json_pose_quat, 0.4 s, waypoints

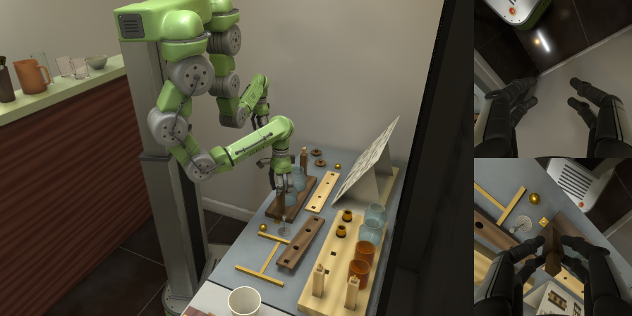R 317 -37 99, -1 -1 -100, -46 89 -1, 23, tips 19 -20 147, 18 19 147, -18 19 146, -18 -20 147. L 169 528 64, 0 0 -100, -68 74 0, 51, tips 19 34 146, 18 -34 146, -18 -34 146, -18 33 146. Base. Camera 410 -1109 878, -20 84 -51, 98 19 -6
{"right": {"position": [0.317, -0.037, 0.099], "rotation": [0.004, 0.236, -0.972, 0.004], "gripper": 0.023, "thumb": [0.019, -0.020, 0.147], "index": [0.018, 0.019, 0.147], "middle": [-0.018, 0.019, 0.146], "ring": [-0.018, -0.020, 0.147]}, "left": {"position": [0.169, 0.528, 0.064], "rotation": [0.001, -0.363, 0.932, 0.000], "gripper": 0.051, "thumb": [0.019, 0.034, 0.146], "index": [0.018, -0.034, 0.146], "middle": [-0.018, -0.034, 0.146], "ring": [-0.018, 0.033, 0.146]}, "base": [0.000, 0.000, 0.000]}

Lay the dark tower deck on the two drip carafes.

{"right": {"position": [0.319, -0.039, 0.104], "rotation": [-0.001, 0.235, -0.972, 0.000], "gripper": 0.025, "thumb": [0.019, -0.022, 0.147], "index": [0.018, 0.022, 0.146], "middle": [-0.018, 0.022, 0.146], "ring": [-0.018, -0.023, 0.147]}, "left": {"thumb": [0.019, 0.033, 0.146], "index": [0.018, -0.033, 0.146], "middle": [-0.018, -0.035, 0.146], "ring": [-0.018, 0.034, 0.146]}}
